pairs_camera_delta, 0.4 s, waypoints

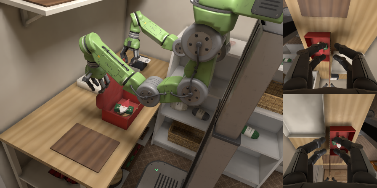R -78 -193 1272, -21 89 40, 91 33 -25, 20, tips 18 -18 147, 18 18 146, -18 18 146, -18 -18 146. L -208 -31 1025, -3 67 75, -90 -34 26, 20, tips 19 18 147, 18 -18 146, -18 -19 147, -18 18 146. Base. Camera 854, 13 -80 -59

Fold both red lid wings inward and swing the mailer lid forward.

R: position x=-5 y=+24 z=+11 rotation rx=+0.0 ry=+0.0 rz=-0.1 grip=+1 thumb thumb_x=+0 thumb_y=+0 thumb_z=+0 index index_x=+0 index_y=+0 index_z=+0 middle middle_x=+0 middle_y=+0 middle_z=+0 ring ring_x=+0 ring_y=+0 ring_z=+0 | L: position x=+0 y=+19 z=+21 grip=+1 index index_x=+0 index_y=+0 index_z=+0 middle middle_x=+0 middle_y=+0 middle_z=+0 ring ring_x=+0 ring_y=+0 ring_z=+0 | base forward=+0 left=+0 turn_left=+0.0
